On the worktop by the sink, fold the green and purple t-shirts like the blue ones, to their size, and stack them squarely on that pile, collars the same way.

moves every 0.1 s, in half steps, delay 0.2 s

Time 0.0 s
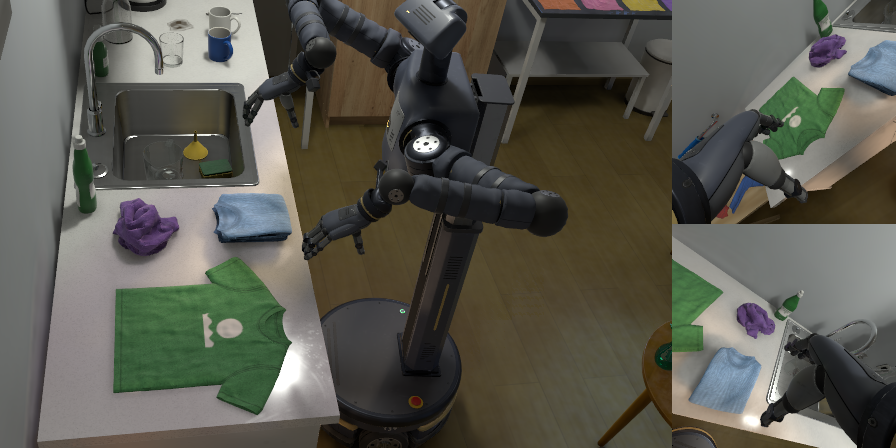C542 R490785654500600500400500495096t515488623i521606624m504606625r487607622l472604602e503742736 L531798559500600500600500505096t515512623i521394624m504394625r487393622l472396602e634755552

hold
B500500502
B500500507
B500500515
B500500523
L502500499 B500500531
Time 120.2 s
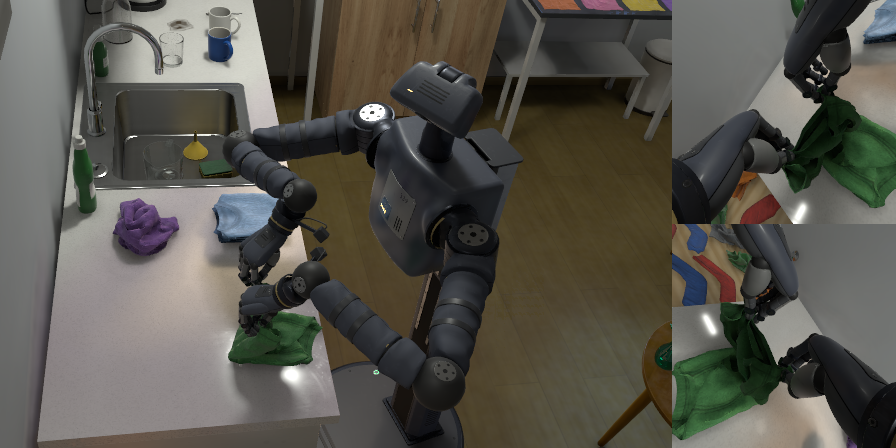C542 R492823554500600500424500435000t512553618i522557626m502559626r487549621l472551610e473797638 L493823524500600500594500466000t516459625i522448626m504454625r487453622l473451609e576783462

R445488491e495484513 L446488491e465490515
R445490491e496482511 L446490491
R446496491 L446494491499500503500
R447502492 L449502491
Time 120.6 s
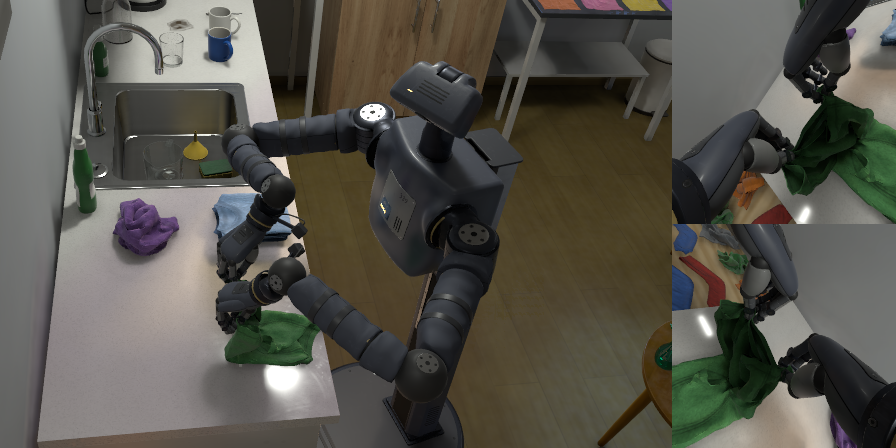C542 R479820551500600500424500435000t512553618i522557626m502559626r487549621l472551610e472794641 L481820521500600500594500466000t516459625i522448626m504454625r487453622l473451609e568782464

R449508491 L451508491
R449512491 L453514490
R451518491 L453518490
R452522492 L454522491
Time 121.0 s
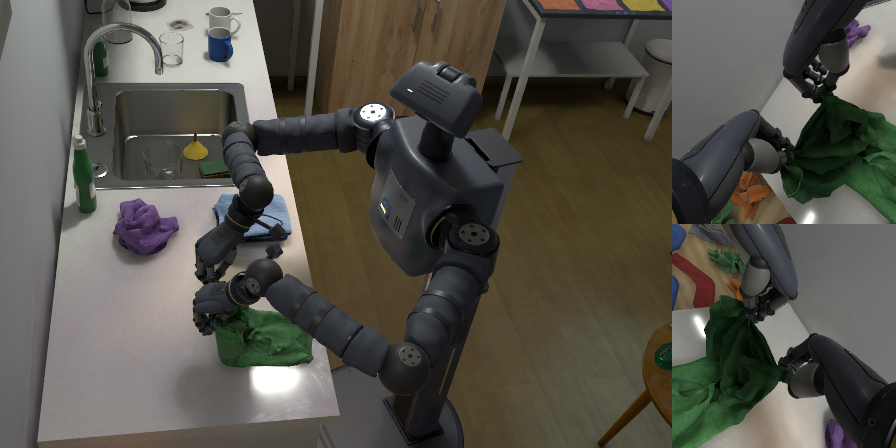C542 R467820549500600500424500435000t512553618i522557626m502559626r487549621l472551610e472792643 L469820519499600500594501466000t516459625i522448626m504454625r487453622l473451609e560782468

R452526492 L454524491
R452528492 L454526491
R452528492 L454528491
R452528492 L456528492
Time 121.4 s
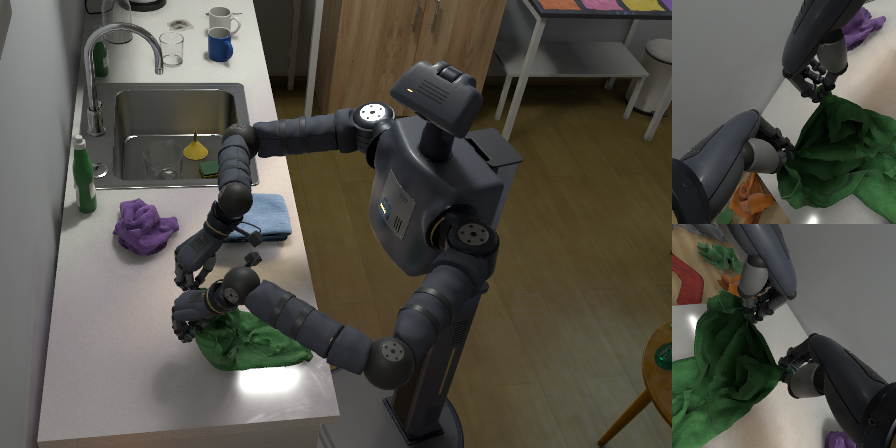C542 R458825548500600500424500435000t512553618i522557626m502559626r487549621l472551610e472794643 L460824518499600500594501466000t516459625i522448626m504454625r487453622l473451609e554784472

R454526491 L458526492e471504523
R454526491500502500500 L458526492
R454526493502502499500 L458526492499500498500
R456528492503500496500 L461530492498500496500
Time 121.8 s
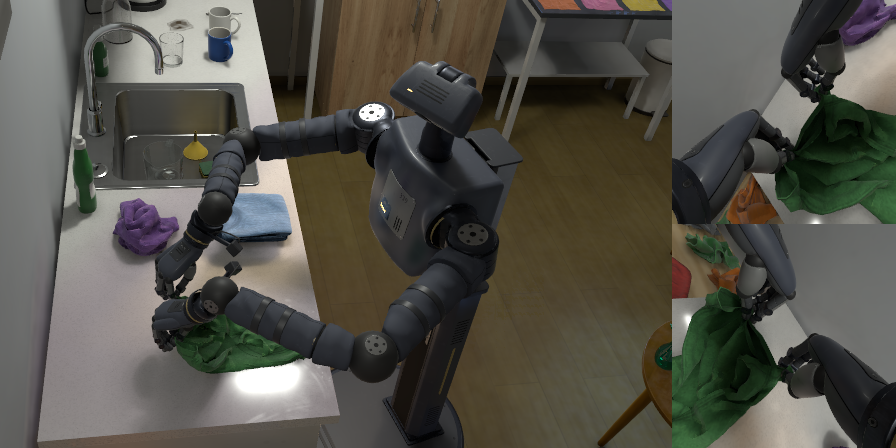C542 R448831546500600500424500435000t512553618i522557626m502559626r487549621l472551610e473796641 L451831516500600500594500466000t516459625i522448626m504454625r487453622l473451609e547787477

R455530491503500496500 L461530492497500495500
R456530492503500496500i497472487e501498479 L462530494497500495500
R459530493505500496500 L463528493497500495500
R463526493505500496500 L469526495497498495500
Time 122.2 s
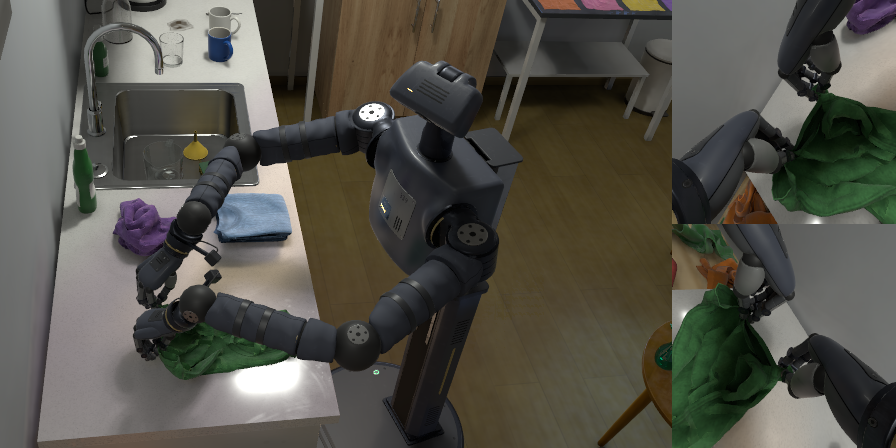C542 R437838544503600502423504436000t512553618i522557626m502559626r487549621l472551610e473797637 L441838514503600499594497466000t516459625i522448626m504454625r487453622l473451609e540789485

R471522494t509527482i497472486m503484492 L476522496497498495500
R480514496502500499500r500499500 L483516497
R488510499502500499500l501499500 L488510499497500499500
hold
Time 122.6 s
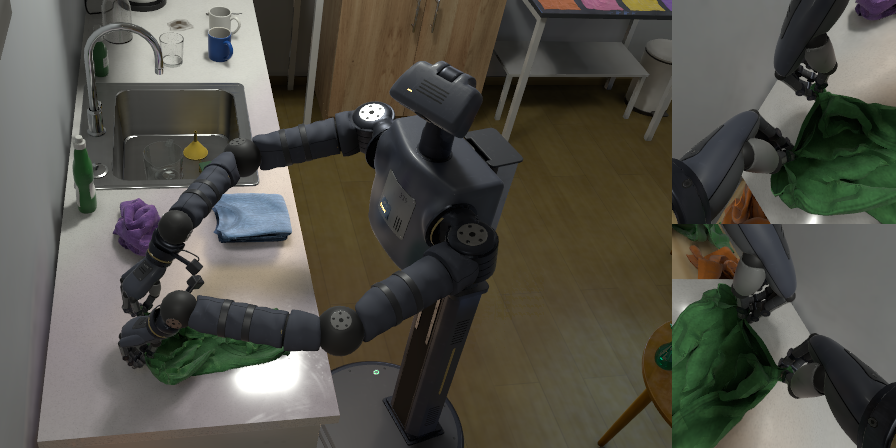C542 R429843543506600505424508436000t511552619i522557627m502558627r487549621l472551610e474797632 L435843513507600498594492467000t516459625i522448626m504454625r487453622l473451609e533790494

R500500500
L501498497
hold
hold
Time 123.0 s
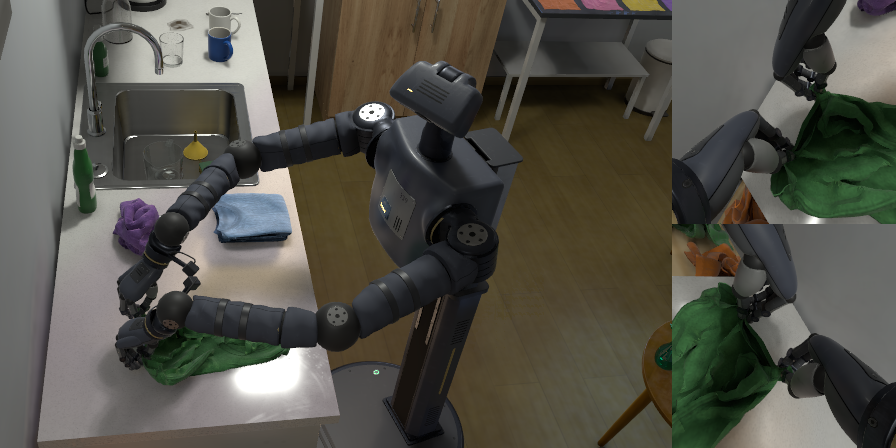C542 R429844542506600506424509436000t511552619i523557626m502558627r487548621l473550610e474797630 L434844513508600497594492467000t516459625i522448626m504454625r487453622l473451609e531790496

R498500501
hold
hold
hold
hold
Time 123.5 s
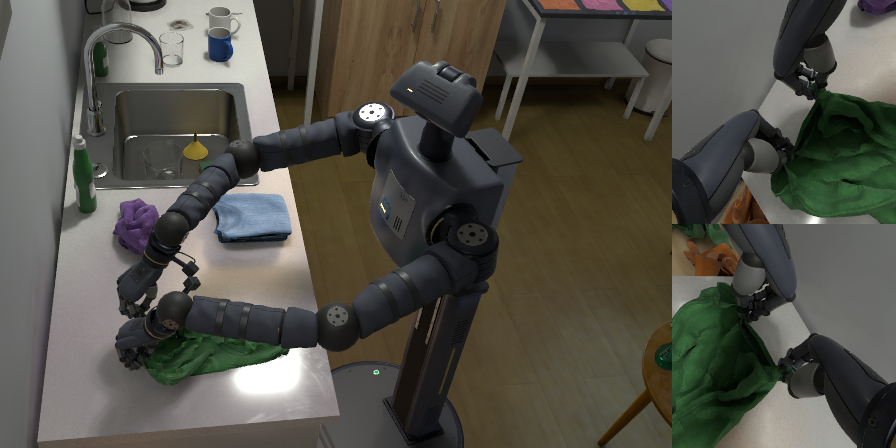C542 R428844542506600506424508436000t511552619i523557626m502558627r487548621l473550610e474797630 L434844513507600497594492467000t516459625i522448626m504454625r487453622l473451609e531790496

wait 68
R497504499 L497504499
R495508498498500501500 L496508500501502502500
R491514500 L493514499
R488518499496500502500 L490520498501500502500
R486522498 L488526497502500504500
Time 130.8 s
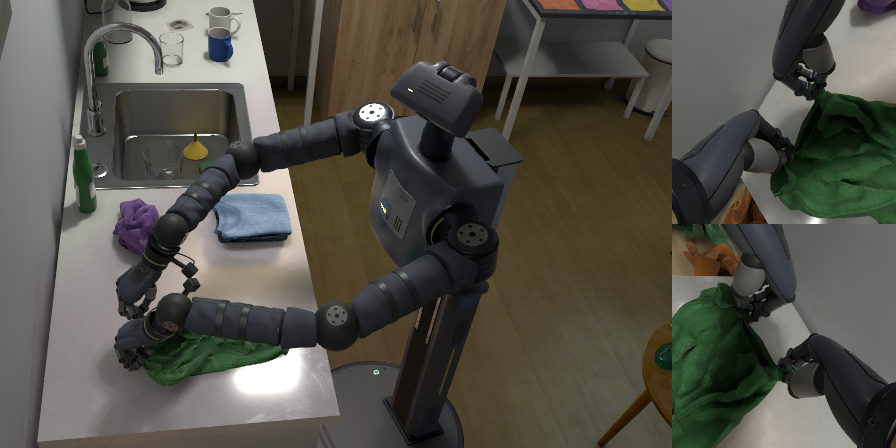C542 R428845542506600505424508436000t511552619i523557626m502558627r487548621l473550610e474798630 L433845512507600497594493466000t516459625i522448626m504454625r487453622l473451609e531790497

R484526499499500503500 L485528496
R483526497499500503500 L485528496501500502500
R483528497 L483526497
R483524497 L483524497
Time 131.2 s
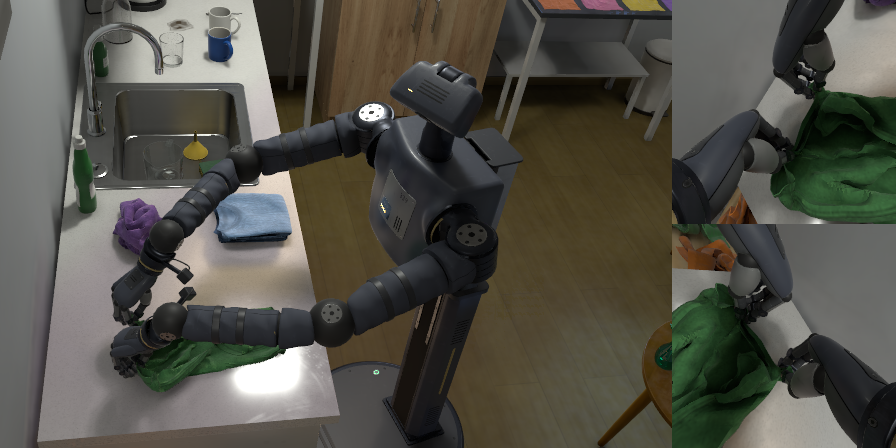C542 R424850542504600504424506436000t511552619i523557626m502558627r487548621l473550610e475800629 L430850512505600498594494466000t516459625i522448626m504454625r487453622l473451609e529793501

R488520497 L486520498
R491516500 L490516498
R496512500 L495512498
R497504499
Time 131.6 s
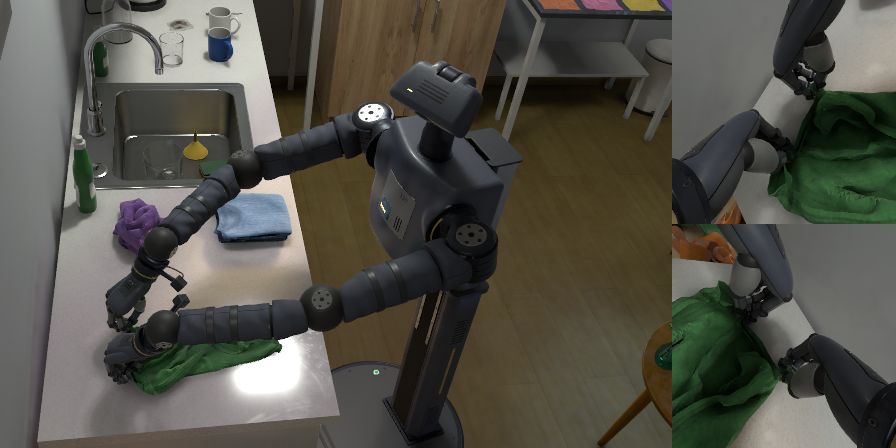C542 R421855541504600504424506436000t511552619i523557626m502558627r487548621l473550610e476801626 L427855511505600499594495466000t516459625i522448626m504454625r487453622l473451609e524793511

hold
L500500500
hold
R498500501
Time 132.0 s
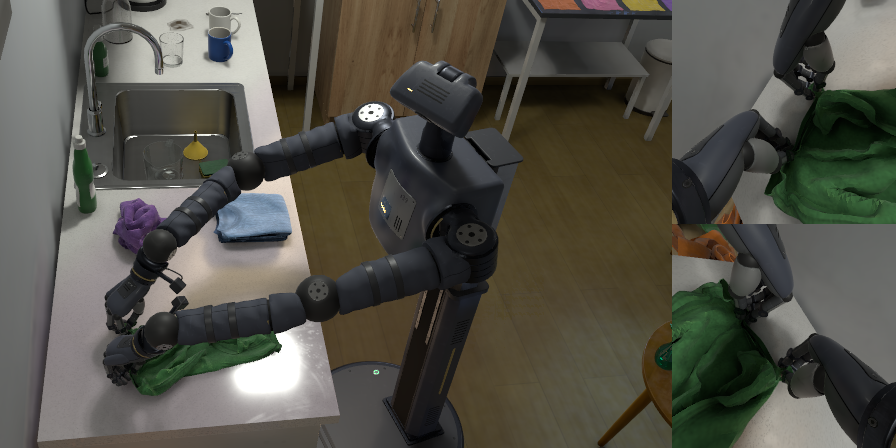C542 R421856541504600503424505436000t511552619i523557626m502558627r487548621l473550610e477802625 L427856511505600498594495466000t516459625i522448626m504454625r487453622l473451609e522793516

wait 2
Rt509526484i496474487m503485492r500501500l500501500 Lt505457474i496528486m502510494l500499500
Rt507514493i497482492m503489495r500503500l499503500 Lt503471486i498518492m501504497r500497500l499496500
Rt504495502i498494497m502495497r500507500l499506500 Lt500492497i499501499m501494500r500492500l499494500
R498500501t503485506i498499499m502498499r500508500l499507500 Lt500503500i501496500m500490501r500492500l500492500
Rt504483506m502497498 Lt500505500i502498498m501490501r500493500
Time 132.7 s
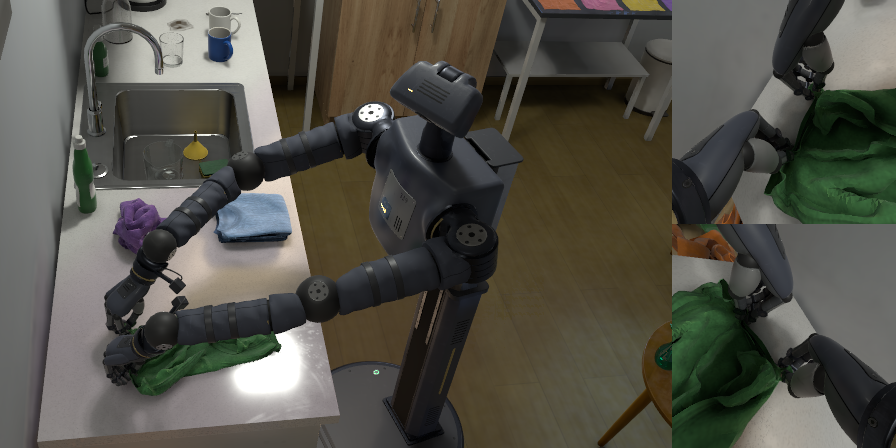C542 R420856541504600503424505436000t512552619i523557626m502558627r487549621l473550610e477802625 L427856511505600498594495466000t516459625i522448626m503454625r487453622l473451609e522793516

Rt505483506l501503500 Lt499506500m500492500r500497500l500496500
Rt504489503i499499499 Lm500497500l500498500e494500519
Lt500501500m500501500
Rm499500500 Lt500498500i500499500m500499500r500502500l500502500
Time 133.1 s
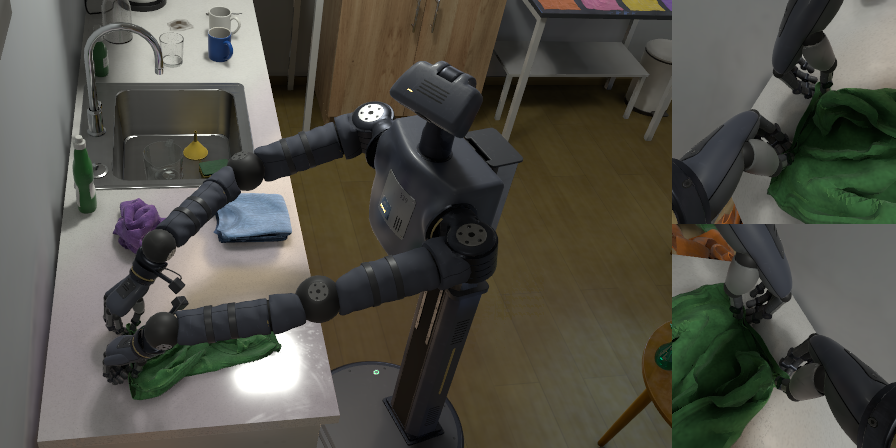C542 R420857541504600504424505436003t514539624i521556626m504557626r487557621l472558609e477802625 L426857511505600498594495466002t516461624i521444625m504444625r487444622l472443609e522793516

Rt499502499i501500500 Lt501489497i500503499m500502499r500503500l500504500
Rt498504499 Lt502482493i500508497m500504498r500503500
Rt498505498 Lt502481492i499509497e497504504
Rt498504499 Lt501485494
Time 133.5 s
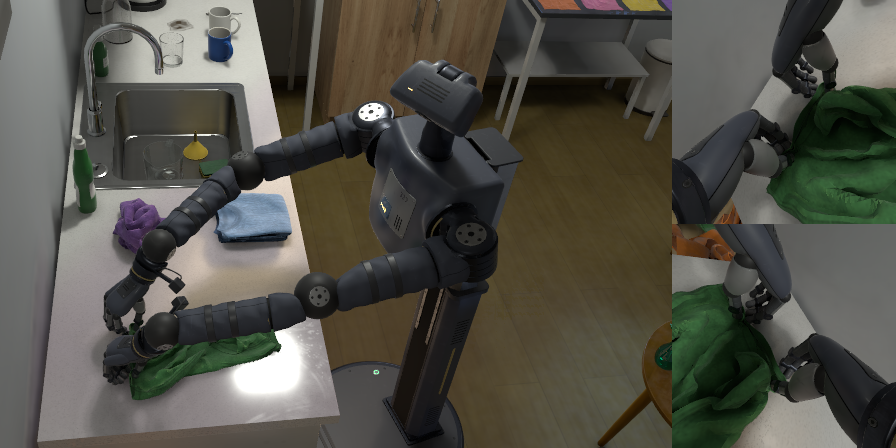C542 R420856541504600503424505436010t517532626i520556625m504556625r487557621l473558609e477802625 L427857511505600498594495466002t515460624i521444625m504442625r487445622l472443609e522793518

Rt499504499 Lt501487495
Rt500502500 Lt502489495i500509497r500501500e497506504
Lt501491497i500508498
Rt500496500i500504500m500504500r500503500l500504500 L500500500t501492497i500507498m500501500
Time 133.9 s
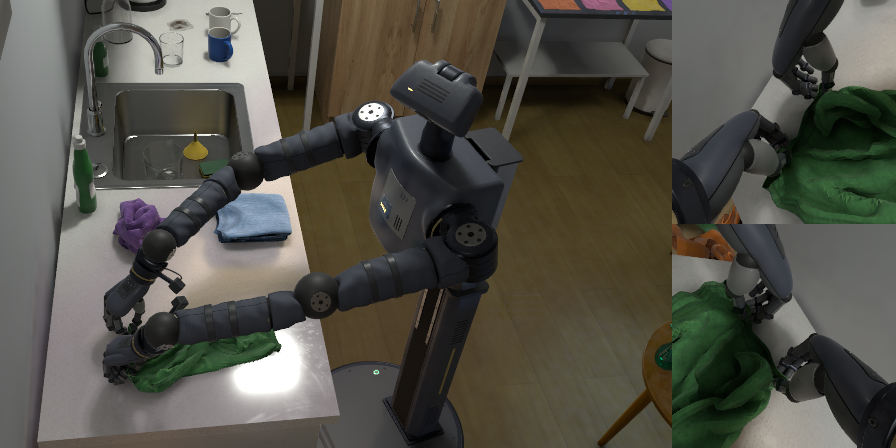C542 R420856541504600504424505436005t515536624i521556625m504556625r487557621l473558609e477802625 L426856511505600498594495466000t515456622i520443625m504445624r487447622l472445609e522793519

R500498500 Lt500497499i500504499m500499501r500498500l500498500
R497498499t500494500i500506500m500505500r500505500l500505500 L498498501t500507501i500498500m500495501r500492500l500493500e494476505
R496498500t500495500i500505500m500505500r500505500l500505500 Lt500513502i500493500m500491501r500489500l500490500e494474505
R497498499t500496500 Lt500514501i500492500r500491500l500491500
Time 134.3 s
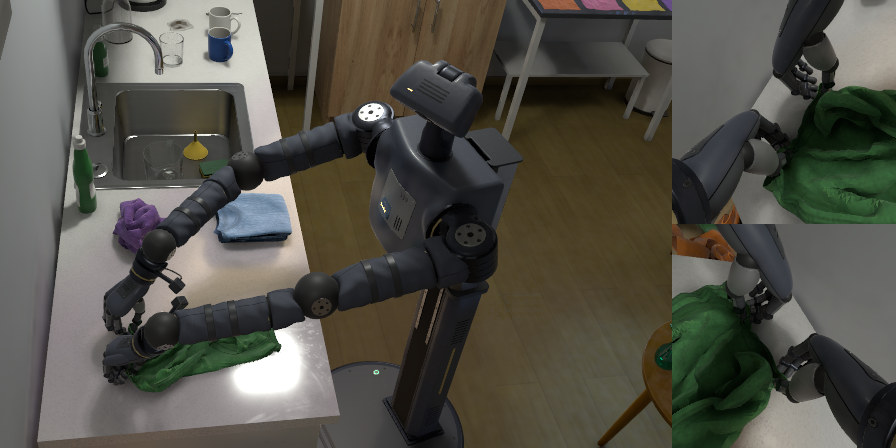C542 R420856541504600504424505436009t515535624i521559625m504559625r487559621l473561609e477802625 L426857511505600498594495466000t515457623i521443625m504445624r487447622l472445609e521794519

Lt500508501i500495500
Lm500499500
R500498500 L500498500
hold
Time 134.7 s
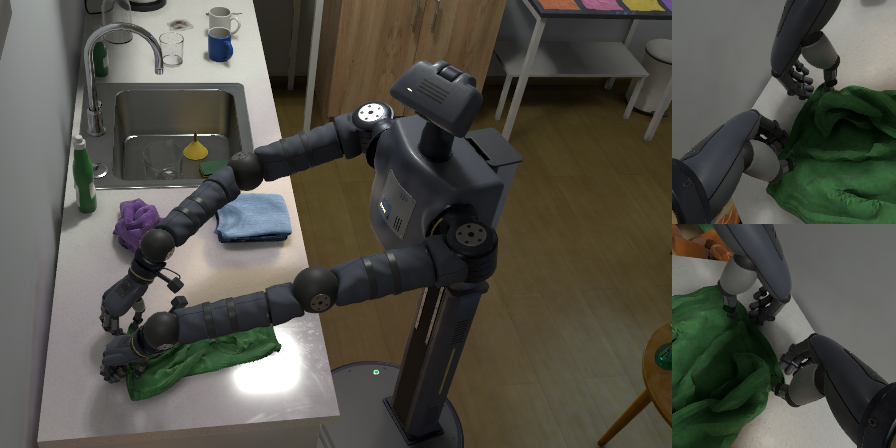C542 R420856541504600504424505436018t515531624i521563625m504564625r487564621l473566610e477801624 L426856512505600498594495466018t515469624i521437625m504437625r487437622l472435609e521790520

hold
hold
hold
R498494501498500501500t500495500i500505500m500505500r500505500l500505500 L498494496501500502500t500503500i500496500m500496500r500496500l500496500e503514496
R496488502495500504500t500494500i500506500m500506500r500506500l500506500 L496488495502500504500t500506500i500494500m500494500r500494500l500494500e506526495
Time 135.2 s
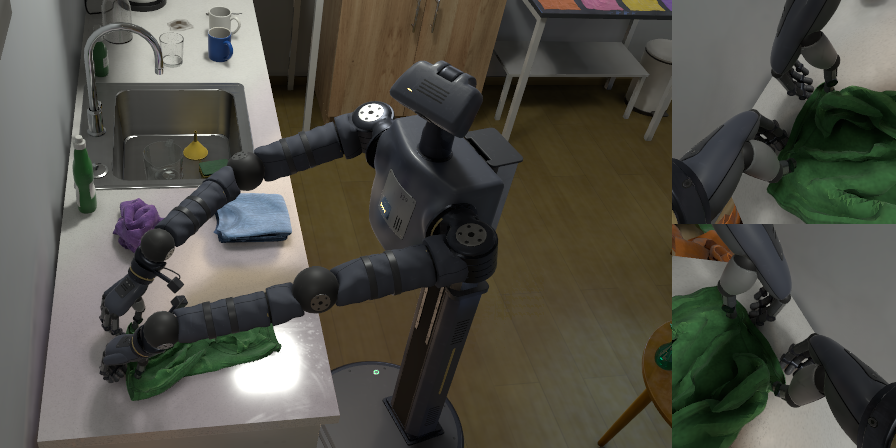C542 R419856541504600503424505436019t515530624i521564625m504564625r487564621l473566610e477801624 L426856512505600498594495466020t515471625i521436625m504436625r487436622l472434609e521790520

R495482503496500506500 L493480495503498505500t500505500e507524492
R495476503495498504500 L493474495503498505500r500497500e506514490
R497468504495498504500r500501500 L496468493503500505500e506510486
R498466505 L500466491502502504500e506506484
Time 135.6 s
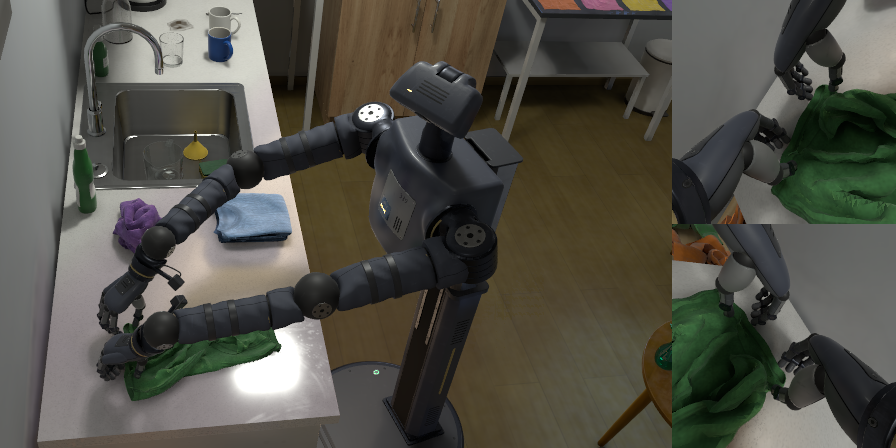C542 R419854541502600502423502436030t515525624i521569625m504569625r487569621l473572610e476801626 L425854511503600499594497466029t515475625i521431625m504431625r487431622l472429609e522794519

R502464508500496500500 L502462490500504500500e504492485
R504462509500490500500 L505462487500506500500e500488482
R507460510500488500500 L506462484500510500500e503480483
R508464512500486500500 L509462482500512500500e502476481
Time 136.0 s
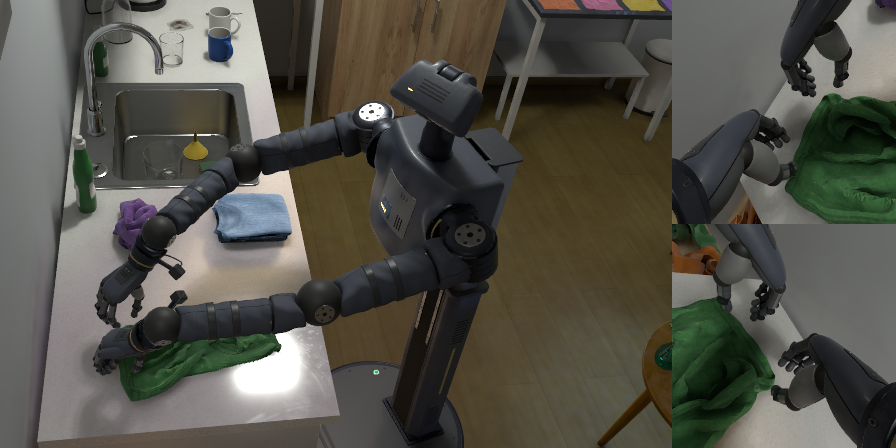C542 R418847542500600500425500434031t515524624i521569625m504570625r487570621l473572610e475799629 L425847509500600500594500465031t515476625i521430625m504430625r487430622l472428609e523795516

R512470512500486500500 L512466483500512500500e502482481
R512470510500488500500 L513472485500510500500e504488480
R511478508500490500500 L510480488500508500500
R508484507499492498500 L509486491500506500500
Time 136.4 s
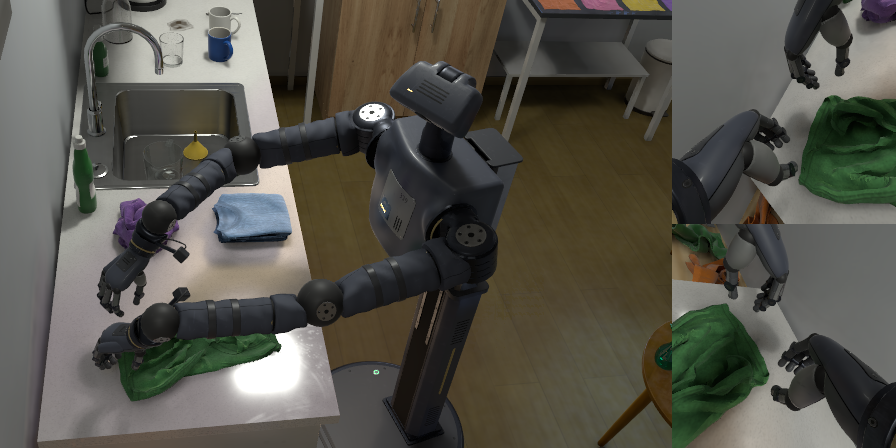C542 R420839544499600500432499427031t515524624i521569625m504570625r487570621l473572610e473796634 L426839505500600500591500458031t515476625i521430625m504430625r487430622l472428609e523791512

L506494495
R500498500502498499500
hold
hold
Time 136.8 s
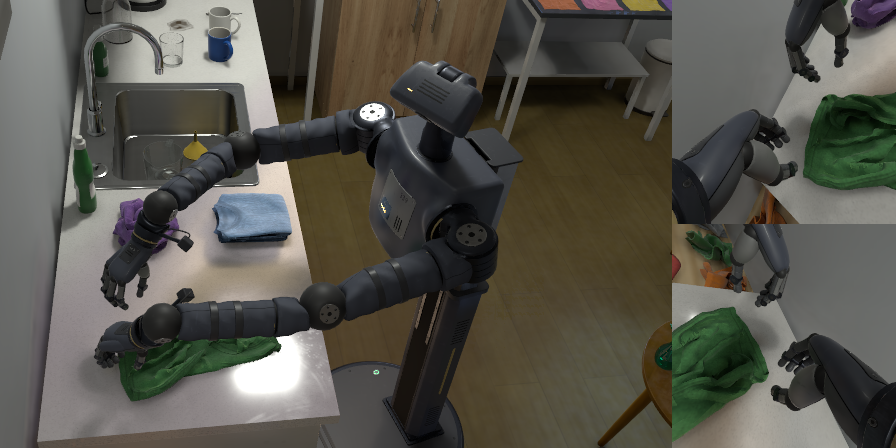C542 R422836546500600499436499423031t515524624i521569625m504570625r487570621l473572610e473795636 L428836503500600500589500454031t515476625i521430625m504430625r487430622l472428609e524790509

R502500504 L509496505500504500500t500502500i500498500m500498500r500498500l500498500
R501498506498498501500 L521494507500510500500t500504500i500497500m500497500r500497500l500496500
R501496511498496501500 L535494512500514500500t500505500i500496500m500495500r500495500l500495500
R502494513500494500500 L545492516502516499500t500503500m500497500r500497500
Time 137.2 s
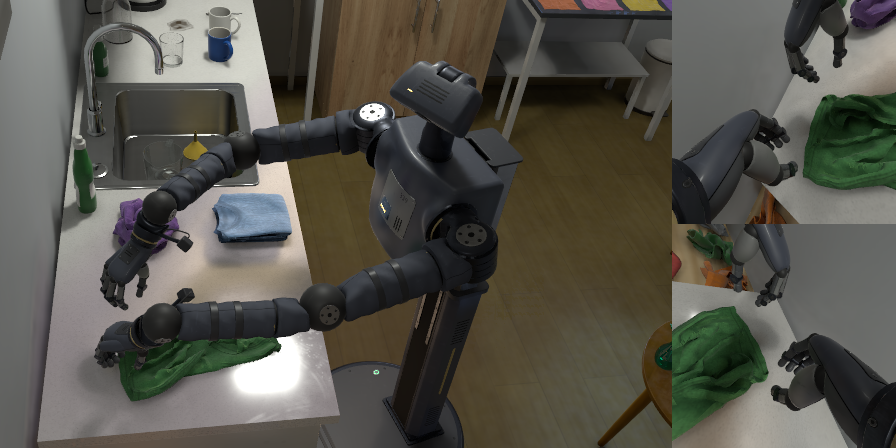C542 R421836546500600500436500423031t515524624i521569625m504570625r487570621l473572610e473795636 L428835504500600500588500453032t515476625i521430625m504430625r487429622l472428609e525792509

R501494515500494500500 L556492524502520499500t500506500i500494500m500494500r500494500l500494500
R502492517500492500500 L561492530500526500500t500503500i500497500m500497500r500497500l500497500
R501492520500492500500 L561494535500528500500t500508500i500492500m500493500r500493500l500493500
R501490520500494500500 L560496535502526499500t500503500i500497500m500497500r500498500l501498500
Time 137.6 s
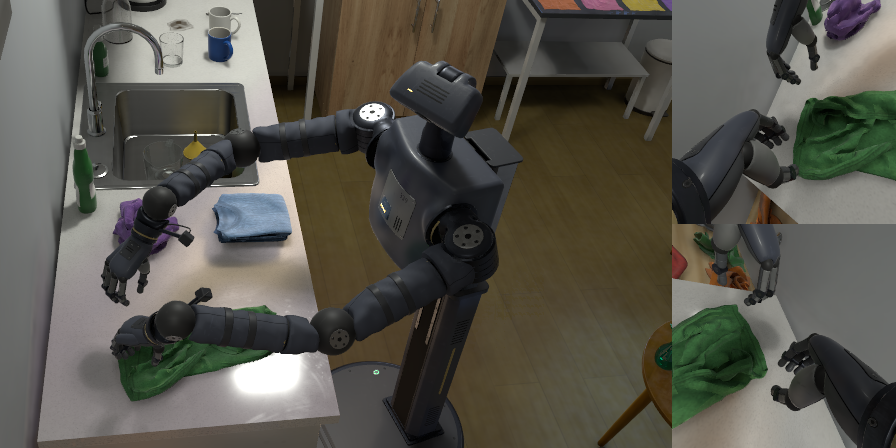C542 R422835548500600499439499421031t515524624i521569625m504570625r487570621l473572610e473795639 L438834507500600500582500443042t515481625i521425625m504425625r487424622l472422609e531803503

R502492519500494500500 L557500539502526499500t500508500i500492500m500492500r500492500l501496500
R502492519500494500500 L555504544502530499500t500503500i500498500m500497500r500497500
R502492521500494500500e497490521 L553510550502532499500t500508500i500493500m500492500r500492500l500492499e522526494
R502490521 L550514558502530499500t500504500i500497500m500497500r500497500l500495500e520524495
